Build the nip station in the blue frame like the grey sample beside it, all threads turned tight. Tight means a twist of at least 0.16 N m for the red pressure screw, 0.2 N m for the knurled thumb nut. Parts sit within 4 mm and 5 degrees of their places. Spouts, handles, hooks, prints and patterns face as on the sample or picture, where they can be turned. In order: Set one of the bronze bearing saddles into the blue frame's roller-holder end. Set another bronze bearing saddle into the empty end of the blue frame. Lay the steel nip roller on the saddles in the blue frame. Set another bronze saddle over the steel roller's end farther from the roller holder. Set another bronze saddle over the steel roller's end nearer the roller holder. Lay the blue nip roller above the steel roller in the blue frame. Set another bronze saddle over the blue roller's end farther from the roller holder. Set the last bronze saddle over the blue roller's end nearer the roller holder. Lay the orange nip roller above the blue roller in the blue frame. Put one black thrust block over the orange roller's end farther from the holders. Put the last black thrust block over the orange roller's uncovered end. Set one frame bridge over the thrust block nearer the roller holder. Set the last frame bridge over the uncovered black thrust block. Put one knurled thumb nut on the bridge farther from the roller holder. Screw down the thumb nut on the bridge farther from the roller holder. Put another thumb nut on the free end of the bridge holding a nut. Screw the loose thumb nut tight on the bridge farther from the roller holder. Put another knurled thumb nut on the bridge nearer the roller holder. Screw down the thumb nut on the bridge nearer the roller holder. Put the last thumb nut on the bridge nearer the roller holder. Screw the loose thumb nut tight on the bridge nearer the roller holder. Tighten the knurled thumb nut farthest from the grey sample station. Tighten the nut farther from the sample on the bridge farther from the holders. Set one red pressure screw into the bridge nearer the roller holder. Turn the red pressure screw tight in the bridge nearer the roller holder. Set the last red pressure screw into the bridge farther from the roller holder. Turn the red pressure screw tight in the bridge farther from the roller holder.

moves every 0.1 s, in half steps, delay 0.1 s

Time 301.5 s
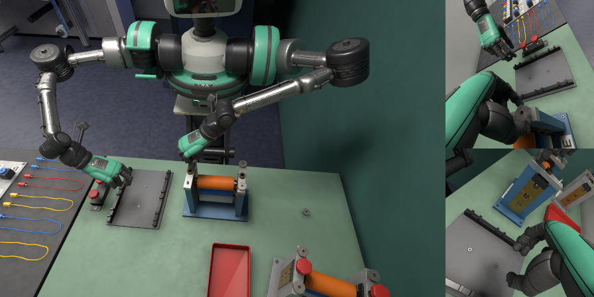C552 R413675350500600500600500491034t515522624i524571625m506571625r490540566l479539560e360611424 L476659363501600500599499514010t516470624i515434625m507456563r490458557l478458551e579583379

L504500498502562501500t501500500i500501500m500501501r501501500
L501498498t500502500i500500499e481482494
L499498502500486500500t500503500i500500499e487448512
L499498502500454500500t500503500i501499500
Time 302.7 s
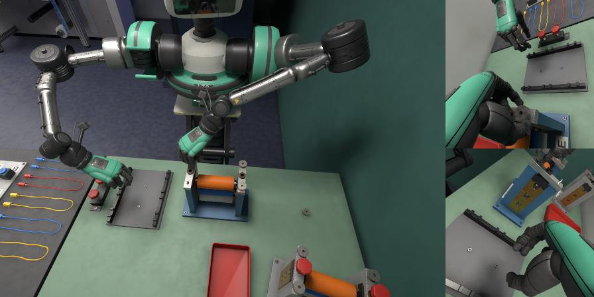C552 R414674350500600500600500491034t515522624i524571625m506571625r490540566l479539560e360612424 L476659363501600500587499550013t515472624i515432626m506457573r490460566l479461559e574574382

L498500499500442500500t501489496i502513496m500500497r500500497l500500497e488542468
L500500500500460500500t501488496i502514496l501500497e491540474
Lt502487496i502514496m500500497r500500497l501499497
L502498501m500500497r500500497l501499497
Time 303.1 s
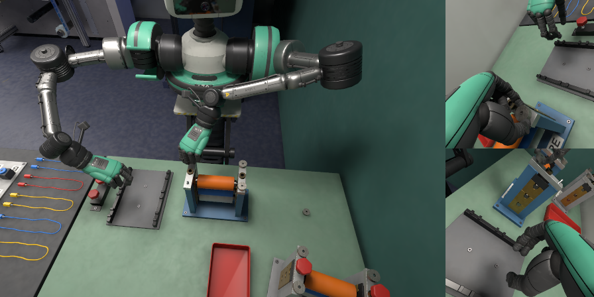C552 R414675350500600500600500491034t515522624i524571625m506571625r490540566l479539560e360612424 L476659363500600500561500579009t514470623i516435625m506457571r490460563l479461557e573582376

Lm500500497
L500498500500502500500m500500497r500499497l500500498
L502498501500520500500
L502498501500544500500m500500497r500499497l500500498e525496517
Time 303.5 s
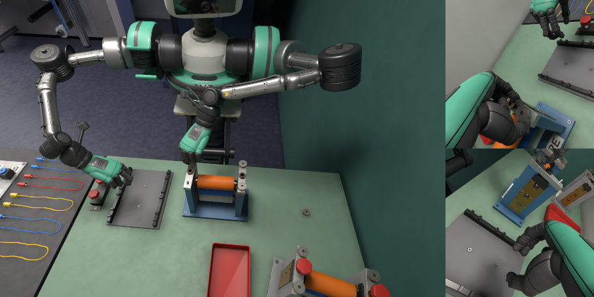C552 R414674350500600500600500491034t515522624i524571625m506571625r490540566l479539560e360612424 L476659363500600500561500579009t515470623i516435625m506457568r490460560l479460554e573583376

L503500503500558500500e522478524
L503498503500564500500
L503498503500564500500m500499498r500499499l500499499e511486515
L502498501500564500500
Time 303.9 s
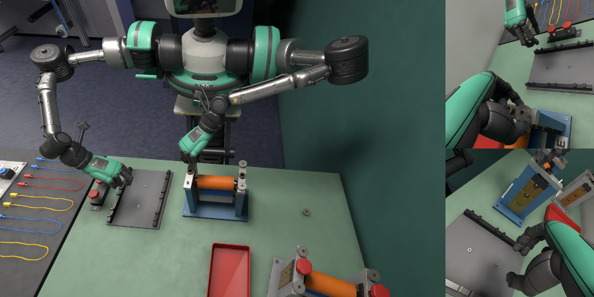C552 R414674350500600500600500491034t515522624i524571625m506571625r490540566l479539560e360611424 L476659363501600500587500550009t516469623i515434625m506457565r490459557l479460552e577580380

L503498500500564500500
L503500500502564501500m500499499r499499499l500499499
L503500500500564500500t500491498i502511497r500499499l500499500
L504500501500562500500t500497499i501504499
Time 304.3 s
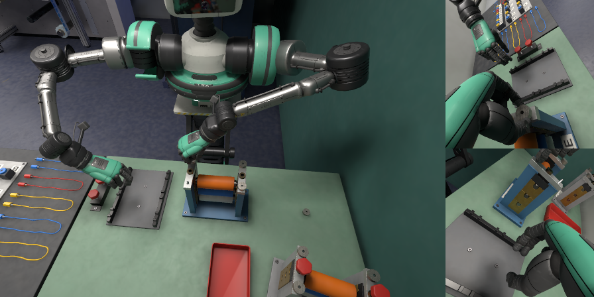C552 R414675350500600500600500491034t515522624i524571625m506571625r490540566l479539560e360611424 L476659363500600500600500505009t516469623i515435625m506455563r490458556l478459551e580586378

L502498501500554500500t500501500i500499500m500501501r500501501l500501501e478502486
L502498501500512500500t500502500e483462504
L500498503500468500500t500502500i500499500
L500498503500448500500t500502500i500499500
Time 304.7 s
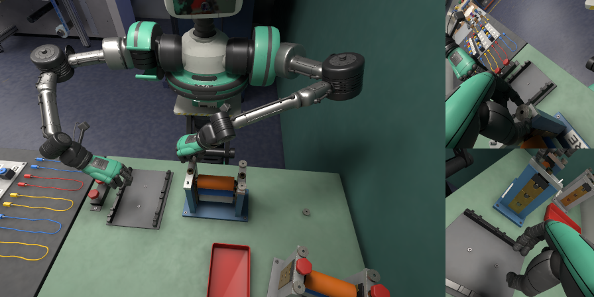C552 R414675350500600500600500491034t515522624i524571625m506571625r490540566l479539560e360612424 L476659362500600500597500474012t516471623i515432625m506456563r490458557l478459552e577587376

L500500503500446500500t500502500i500499500
L499500502500448500500e481436526
L499498502500448500500t499501501i500502500m500501511r500501509l501502508e490464518
L499498502500446500500e498488509
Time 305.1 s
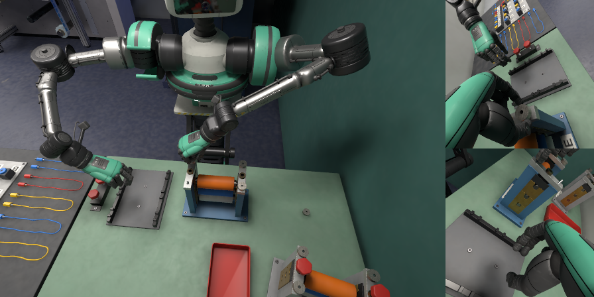C552 R414674350500600500600500491034t515522624i524571625m506571625r490540566l479539560e360611424 L477659363500600500599500513014t516473623i515431625m506456564r490459557l478459552e574574382

L499500502500444500500t500495500i501507499m500500507r500500506l501500505e498502499
L500500500500444500500t500489497i501512497m500499498r500499498l501499498e502518489
L498498499502444501500t501487496i502514496m500500497r500500497e501528480
L500498497502442501500m500500497r500500497e492532475
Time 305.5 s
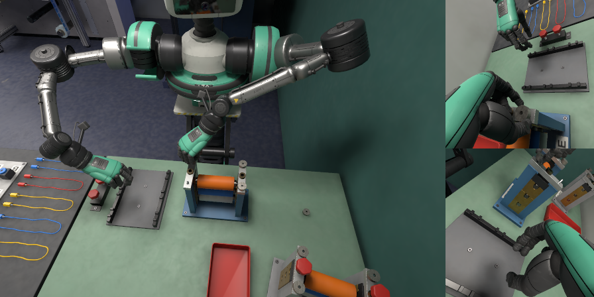C552 R414674350500600500600500491034t515522624i524571625m506571625r490540566l479539560e360612424 L476659363501600500586499551010t516470624i516433625m506457572r490459564l479461558e574574382

L501498498500448500500t502488497i502515496m500500497r500500497l500500498e494546471
L501498498499488502500t501488497m500500497l500500498e513544485
L503500500500534500500i501514496m500500497r500500497l500499498
L504500501498558499500t501487496m500500497r500499497l500499498e520484520
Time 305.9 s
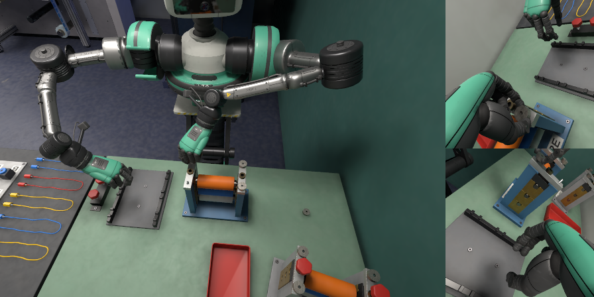C552 R413675350500600500600500491034t515522624i524571625m506571625r490540566l479539560e360612424 L476659363500600500568500574009t516470624i516435625m506457568r490459560l479460555e575582377

L504500501498566499500e510470522
L503498500500566500500m500500497r500499498l500499498
L503498497500566500500
L504498495500566503500
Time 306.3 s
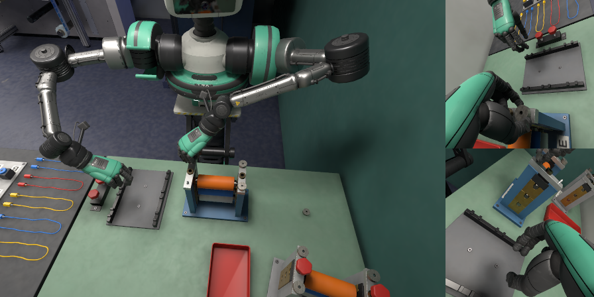C552 R413674350500600500600500491034t515522624i524571625m506571625r490540566l479539560e360611424 L476659363501600500593499536008t517469623i515434625m507457565r490458558l478459552e578579380

L503500497500566503500t499489497m500499499r499499499l500499499
L503500497500566500500t499494498i501508498r500499499e500550479
L503498497500564500500t500499500i500501500m500500501r500500501l500500501e484522481
L501498498502538501500t500501500i500499500m500501501r500501501l500501501e480484493
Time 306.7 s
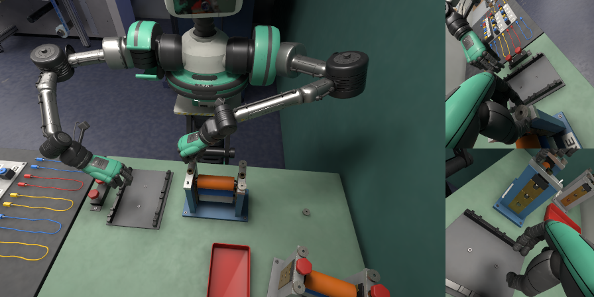C552 R414674350500600500600500491034t515522624i524571625m506571625r490540566l479539560e360612424 L477659363501600500599499488009t517468623i515433625m507456563r490458556l478458551e579590377

L500498500502490501500t500502500
L500498500500456500500t499503500i500499500
L499498502499446502500i500498500e488428529
L499498502499448502500e481424531
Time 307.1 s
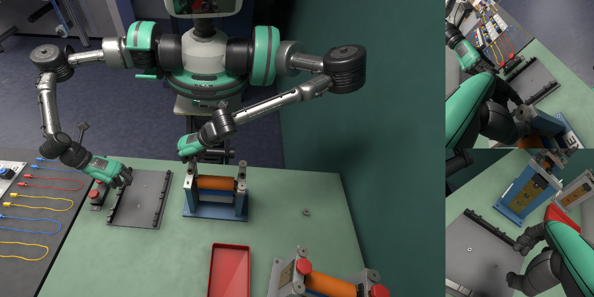C552 R414675350500600500600500491034t515522624i524571625m506571625r490540566l479539560e360611424 L477659363500600500599500488012t517471623i515431625m507457564r490458557l478459552e577583378

L499498502500448500500t499502500m500500501r500500501l501500501e485448524
L497500503501448498500t498499501i500505500m500500510r500501509l501502508e492476512
L499500502503446500500e497494503
L500500500502444501500t499501501i500502500e500508494
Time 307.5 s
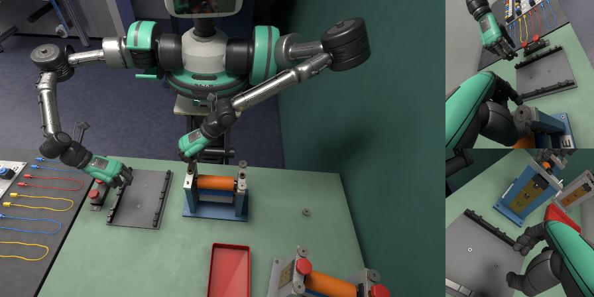C552 R414675350500600500600500491034t515522624i524571625m506571625r490540566l479539560e360612424 L477659363501600500596499526014t516473624i515431625m507457567r490459560l478460554e574572383

L500500500500444500500t500498499i501504499r500500501l500500501e500524484
L498498499500442500500t501493498i502509498m500499498r500500497l500500498e496530478
L500498497500440500500t501487496i502514496m500500497l501500497e491540471
L501498498499462502500t501488497i502514496m500500497r500500497e502546476
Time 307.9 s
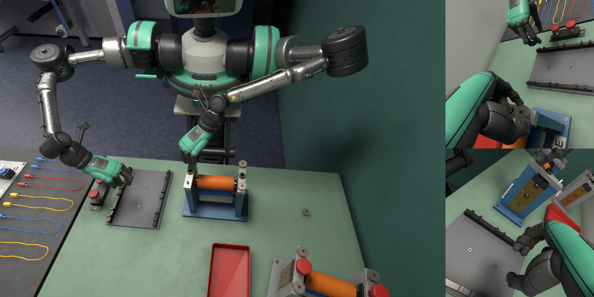C552 R414674350500600500600500491034t515522624i524571625m506571625r490540566l479539560e360612424 L476659363500600500577499563010t515470624i515433625m507457573r490460565l478461559e574576380

L501500498499510502500m500500497r500500497l501499497
L503500500500546500500t502486496i502514496m500500497
L504498501500562500500t501486496m500500497r500500497l500500498e517478523
L503500500500566500500m500500497r500500497l500500498
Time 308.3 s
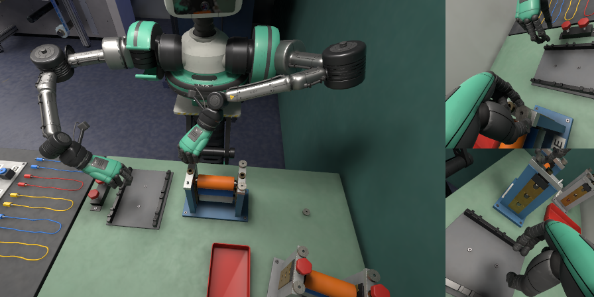C552 R414674350500600500600500491034t515522624i524571625m506571625r490540566l479539560e360612424 L476659363500600500577500563009t516469624i516435625m507456569r490460561l479460555e577582378

L501498498500566500500
L501498498500566500500t500489497m500500497r500499497l500499498
L501500498499566502500
L504500498499566502500t500491497i501511497
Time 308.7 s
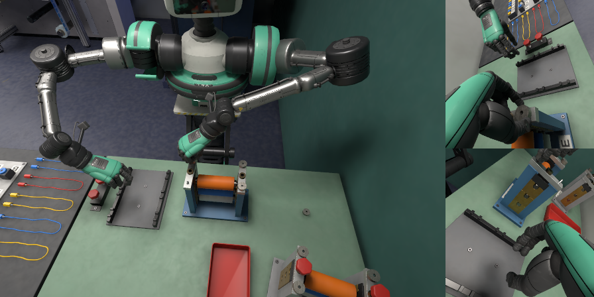C552 R413674350500600500600500491034t515522624i524571625m506571625r490540566l479539560e360612424 L476659363501600500598499519008t516469624i516434625m507456566r490460558l479460553e579582380

L504500498500564500500t500496499i500504499m500500501r500500501e493538481
L501500498500558500500t500501500i501500500r500501501l500501501e477506483
L500498500500520500500t500502500i501500500e480472499
L499498502500474500500t500502500i501499500
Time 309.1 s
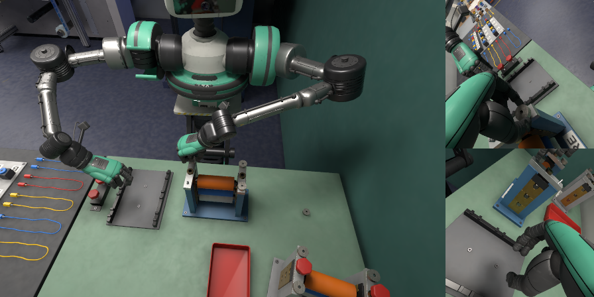C552 R414674350500600500600500491034t515522624i524571625m506571625r490540566l479539560e360611424 L477659363500600500596500473010t517469624i515432625m507457565r490459558l478460553e578590376

L499500502500450500500t500502500i500498500
L499498502499446502500t500502500i500498500
L499498502499448502500t500502500e481430528
L499498502500448500500t499501501i499501500m500500506r500500505l501500504e487456521
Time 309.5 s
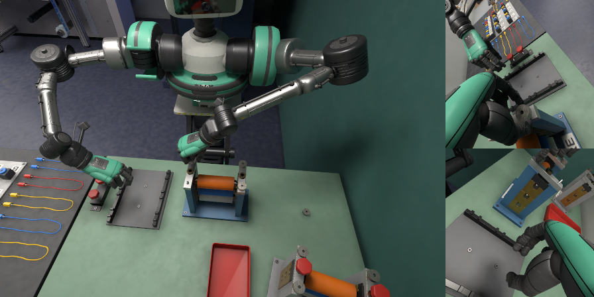C552 R414674350499600500600501491034t515522624i524571625m506571625r490540566l479539560e360612424 L477659363500600500600500502013t516472624i516430625m507456566r490460558l478460553e576578380

L497500503501446498500t499499501i499505500m499500509r500500508l501501506e495482509
L499500502503446500500e497500500
L500498500500444500500t499497499i500503499l500500503e502512491
L501498498499442502500t500493498i501507498m500500499r500500499l500499500e504528483
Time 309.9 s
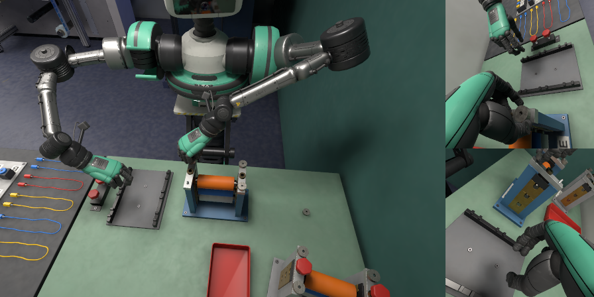C552 R414675350500600500600500491034t515522624i524571625m506571625r490540566l479539560e360612424 L476659363501600501592499540012t516472625i515432626m506457573r490460565l479461559e574572383

L500498497499442502500t499500500i500503500m501500500r499500500l500500501e494532476
L500500497500444500500t500499500i500503500e491546468
L500500500500480500500t501492498i501508498m500500499r500500499l500500499e507544480
L502500501500528500500t502486496i501513496m500500497r500500497l501500497
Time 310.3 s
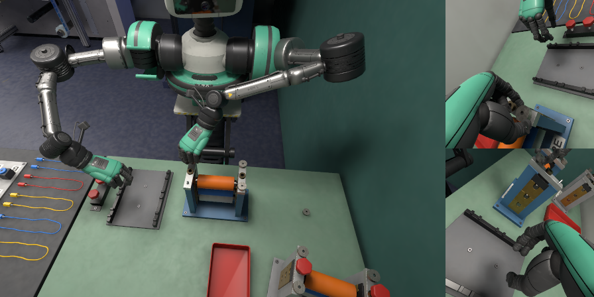C552 R414674350500600500600500491034t515522624i524571625m506571625r490540566l479539560e360611424 L476659363500600500567500574011t514471624i515433626m507457574r490460566l479461560e573580377

L503500500500556500500t502489497i501510497e526492519
L502500501500564500500m500500497r500500497l501499497e513472522
L502498501500566500500m500500497r500500497
L501498498500566500500t499491498m500500497l500500498
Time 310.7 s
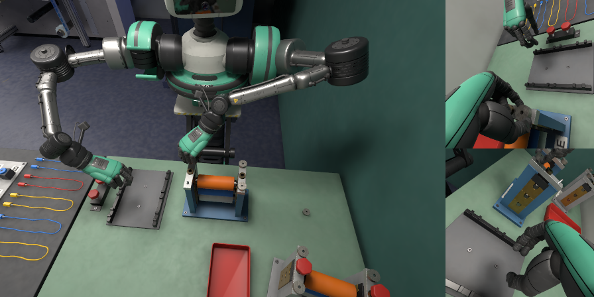C552 R414674350499600500600501491034t515522624i524571625m506571625r490540566l479539560e360612424 L476659363500600500587500549009t517469624i515434625m507457571r490460563l479461557e577580380

L501500498499564502500i502511497m500500497r500500497l500500498
L503500500499566502500
L503500500500566500500t499494499i501506499
L501500498500564500500t500499500i500502500m500500501r500500501l500500501
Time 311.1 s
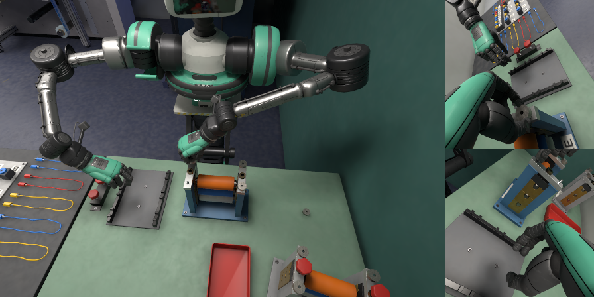C552 R414674350500600500600500491034t515522624i524571625m506571625r490540566l479539560e360611424 L476659363500600500600500502009t516469624i515434625m507457567r490460559l479460554e580587378

L500500500500546500500t500501500i499500500e475488489
L499498502500500500500t500502500i500499500e485454508
L499498502500462500500t500503500i500499500e497444521
L500498503499448502500t500503500i500498500
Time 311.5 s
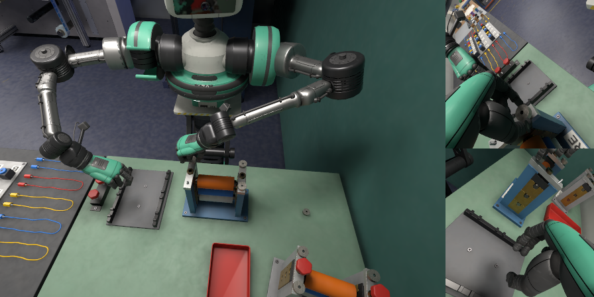C552 R414675350500600500600500491034t515522624i524571625m506571625r490540566l479539560e360612424 L476659362500600500597500476011t516471624i515432626m507457568r490460560l478460555e577587376

L500498503500446500500
L499500502500446500500t500503500m500500502r500500502l501500501e482442524
L499500502500448500500t499498500i501505500m499500506r500500506l501501505e494474513
L499498502500448500500t499495499i501505499r500499505e500492506
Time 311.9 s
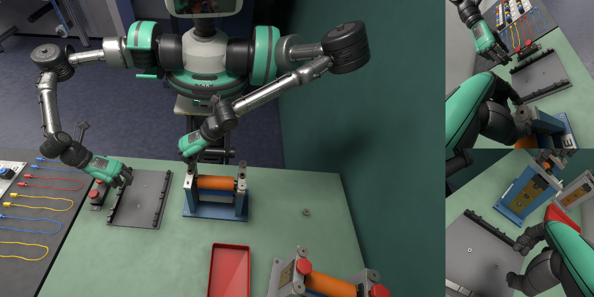C552 R414674350500600500600500491034t515522624i524571625m506571625r490540566l479539560e360611424 L477659363500600500599500516016t516474624i515430626m507457568r490460561l478460555e574573382

L500498500500444500500t499490498i501509498m500500502r500499501l500500501e500504497
L500500500502444501500t501486496i502514496m500500497r500500497l500500497e500522487
L498498499502442501500t501487496i502515496r500500497l501500497e499530480
L498498499500440500500m500500497r500500497l501499497e489536472
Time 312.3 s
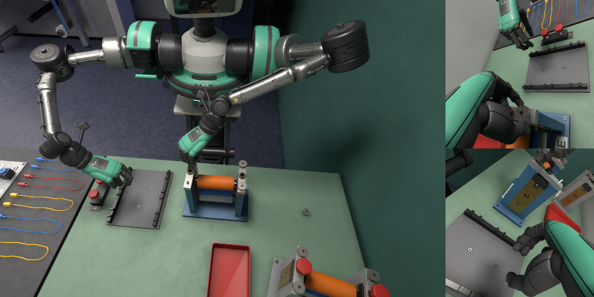C552 R414674350500600500600500491034t515522624i524571625m506571625r490540566l479539560e360611424 L476659363500600500585500553009t514469624i516434625m506457572r490460564l479461558e574574381

L500498500500456500500t502490498i501511497m500500497r500500497e498548472
L501498498500500500500t502495499i500506499m500500497l500500498
L503500500500540500500t502496499i500505499m500500497r500500497l500500498
L503500500500560500500t501495499m500500497r500499498e520484520
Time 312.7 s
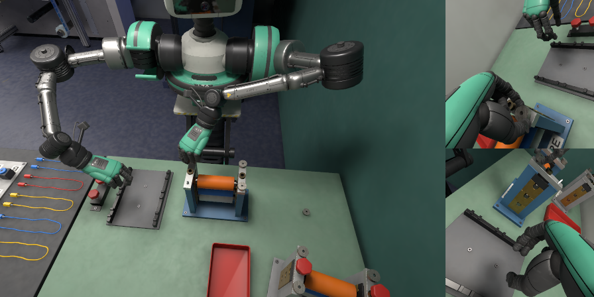C552 R413674350500600500600500491034t515522624i524571625m506571625r490540566l479539560e360612424 L476659363500600500569500572009t515470624i516435625m506457568r490460560l479460555e575582377

L502500501500564500500t500494498i501506498m500499498l500499498e507466522
L503498500499564502500i501508498m500499498r499499499
L501500498499564502500t499493498i501510497r499499498e513512500
L501498498499562502500t500491498i502513497m500499498l500499499
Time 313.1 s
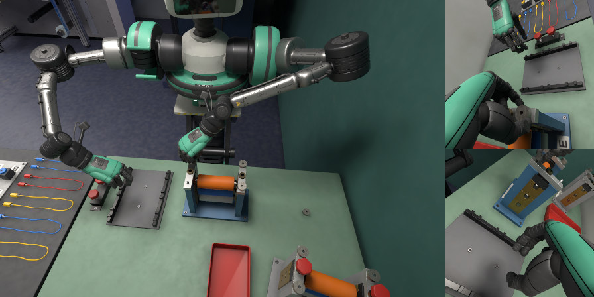C552 R414675350500600500600500491034t515522624i524571625m506571625r490540566l479539560e360612424 L476659363501600500594499534010t516469624i515433625m506456565r490459558l479459552e578579381

L501498498500562500500t499488497i502514496r500499499
L503500497500562500500t499493498i501508498
L501500498500562500500t500499500i500501500m500501501r500500501l500501501e489532480
L501500498499550502500t500501500i500499500
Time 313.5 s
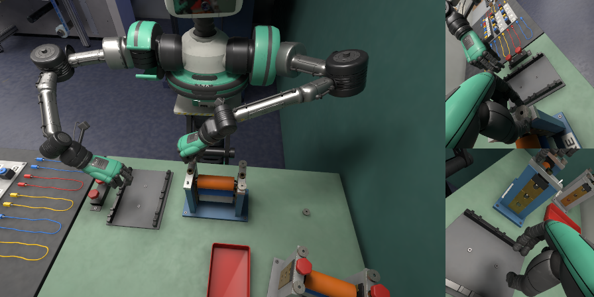C552 R414674350499600500600500491034t515522624i524571625m506571625r490540566l479539560e360612424 L476659363500600500599500489010t516469624i515434625m506455563r490458557l478459551e579589377

L500500500499528502500t500502500i500499500
Lt499502500i500498500
Lt499502500
hold
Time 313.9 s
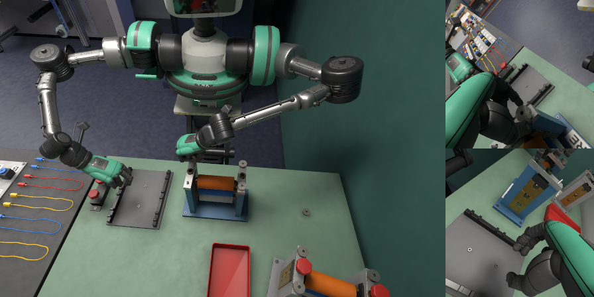C552 R414675350500600500600500491034t515522624i524571625m506571625r490540566l479539560e360611424 L476659363499600500594501466013t517471624i515431625m506456564r490458558l478460552e577591375

Lt499503500m500500503r500500502l501500502
Lt499503500m500500506r500500503
L501500498t499503500m500500506r500500504l501502503
L503500500t499502500m500500505r500500504l501502503
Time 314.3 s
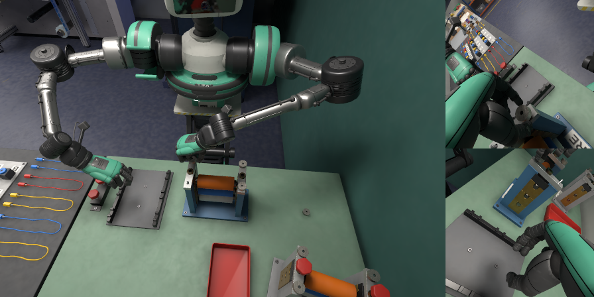C552 R414674350500600500600500491034t515522624i524571625m506571625r490540566l479539560e360611424 L476659363499600500594500466016t516474624i515430625m506456568r490459560l479460554e577591375

Lm500500505l501502503
Lt500501500r500500502l500500502
Lr500500502
Ll500500501
L499500502500484500500r500501501l500500501e498472509
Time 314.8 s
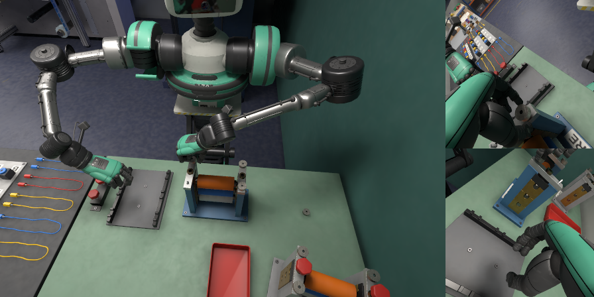C552 R414674350500600500600500491034t515522624i524571625m506571625r490540566l479539560e360611424 L477659363499600500594500466018t515476624i515430625m507457574r490459564l479462558e577591375

L499500502500464500500r500501501
L499498502500452500500l500499501
L499498502500448500500r500500501
L499498502500446500500e480428530
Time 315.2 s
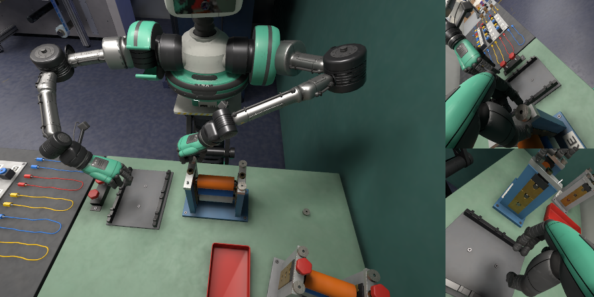C552 R414674350500600500600500491034t515522624i524571625m506571625r490540566l479539560e360611424 L477659363500600500599500483018t515476624i515430625m507457574r490460565l478462559e577583378

L499498502500446500500e485448524
L499500502501448498500e491478511
L499498502502446501500e500496503
L499500502502440501500t500496500i500505500e504518490
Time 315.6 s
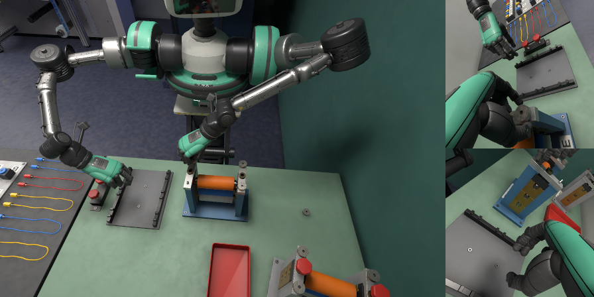C552 R414674350500600500600500491034t515522624i524571625m506571625r490540566l479539560e360611424 L477659363501600500597500523018t515476624i515430625m507457574r490460566l478461559e574572383

L500500500500428500500e497528479
L500498497500426500500i500501500e491538471
L498500499500438500500t500501500i501503499e489556464
L498500499500466500500t500496499i501508498m500500499r500500499l501500499e497548473
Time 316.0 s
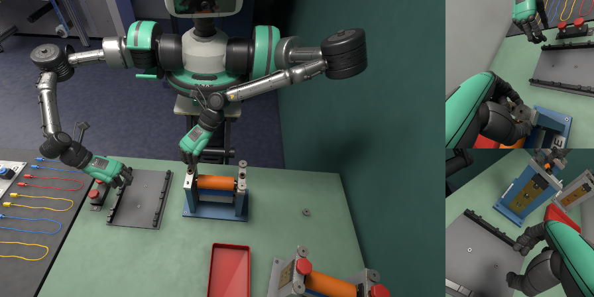C552 R414674350500600500600500491034t515522624i524571625m506571625r490540566l479539560e360611424 L476659363500600500572500570013t515473624i515432626m507457574r490459566l478461559e574578379

L501500498499508502500t501491498i502513497m500500497r500500497l501500497e511514499
L503498500500544500500t501487497i502516496
L503500503500570497500m500500497r500500497
L503500503500580500500t500487496i502516495m500500497r500500497l501500498e519476524
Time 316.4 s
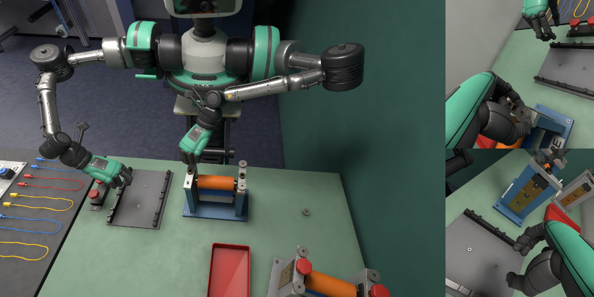C552 R414674350500600500600500491034t515522624i524571625m506571625r490540566l479539560e360611424 L476659363500600500572500569010t516471624i516435625m507456571r490460564l479461557e576583377

L503498500499576502500t499489497m500500497l501499498e507472519
L501498498499568502500i502516495m500500497r500500497l500500498
L503498500499568502500i502515496m500500497r500500497l500500498
L504500498502572501500t499490497i502514496m500500497l500500498
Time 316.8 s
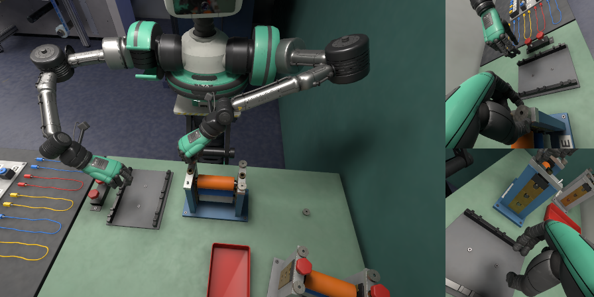C552 R413675350500600500600500491034t515522624i524571625m506571625r490540566l479539560e360612424 L476659363501600499598499521009t516470624i515435625m507456568r490460561l479460555e578581380

L504500498502572501500t499495499i501508498e491546477
L501500498502564501500t500499500i500503500m500500501r500500501l500500501e479512482
L501498498500544500500t500501500i500501500m500500502e476494488
L500498500500504500500t500502500i500500499
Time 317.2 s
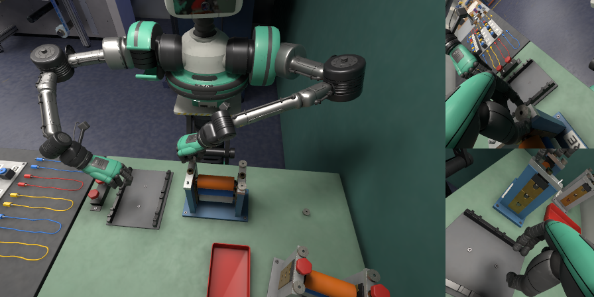C552 R414674350500600500600500491034t515522624i524571625m506571625r490540566l479539560e360612424 L476659363500600500596500471010t516470624i515434626m507456565r490460559l479460553e577590375

L500500500500468500500t500502500i500499499
L502500501500446500500t500503500i500498500
L500498503500436500500i500498500
L499498502500436500500i500498500e481420534
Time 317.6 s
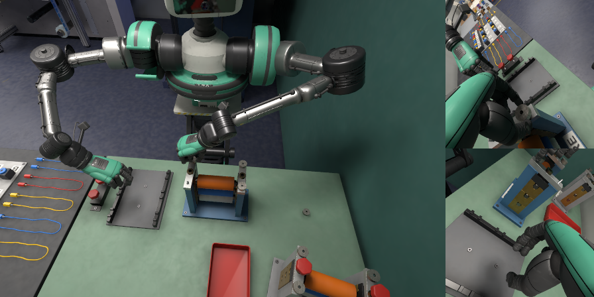C552 R414674350500600500600500491034t515522624i524571625m506571625r490540566l479539560e360611424 L477659363500600500599500486014t516473624i515432625m507456567r490460560l479460554e577583378

L499498502500442500500e485450524
L499498502500446500500e495480512
L500500500500444500500t499499500i500502500m499500507r500500506l500501505e499498502
L500500500500436500500t499497500i500505500e499516489
